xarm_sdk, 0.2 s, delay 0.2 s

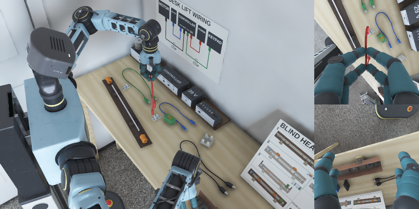R 353 -321 193, 0 0 -100, 0 100 0, 112, tips 19 -66 131, 19 66 131, -19 66 131, -19 -66 131. L 442 206 291, 0 0 -100, 96 -26 0, 0, tips 18 6 132, 19 -9 132, -19 -8 132, -19 6 132. Base. Camera 110 -727 1142, 25 65 -72, 93 -36 0
right.set_servo_cartesian([352.7, -320.5, 192.7, -180.0, 0.0, 180.0])
right.set_gripper_position(850)
right.move_thumb(18.6, -65.9, 131.1)
right.move_index(18.6, 65.8, 131.2)
right.move_middle(-18.6, 65.8, 131.2)
right.move_ring(-18.6, -65.7, 131.2)
left.set_servo_cartesian([441.6, 206.3, 290.8, 180.0, -0.1, 74.7])
left.set_gripper_position(0)
left.move_thumb(18.5, 6.2, 132.2)
left.move_index(18.6, -8.8, 132.0)
left.move_middle(-18.6, -7.6, 131.7)
left.move_ring(-18.6, 6.5, 131.7)
base.move(0.0, 0.0, 0.0)

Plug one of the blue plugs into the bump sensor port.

right.set_servo_cartesian([352.7, -320.6, 192.7, -180.0, 0.0, 180.0])
right.move_index(18.6, 65.7, 131.2)
right.move_middle(-18.6, 65.7, 131.2)
left.set_servo_cartesian([441.6, 206.3, 290.9, 180.0, -0.1, 74.7])
left.move_thumb(18.5, -22.0, 114.5)
left.move_index(18.6, 30.1, 104.4)
left.move_middle(-18.6, 29.1, 104.4)
left.move_ring(-18.6, -30.2, 103.4)
base.move(-0.1, 0.0, 0.0)
